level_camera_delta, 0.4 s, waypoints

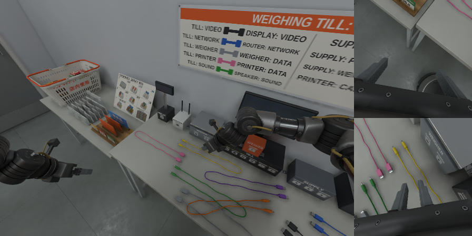R 151 583 422, -30 89 36, 77 1 63, 23. L -424 547 280, 7 91 41, 99 0 -17, 110. Base. Head 0 42. Camera 684, 0 67 74, 100 0 0

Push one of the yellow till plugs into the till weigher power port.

R400536563503468503500 L500500500
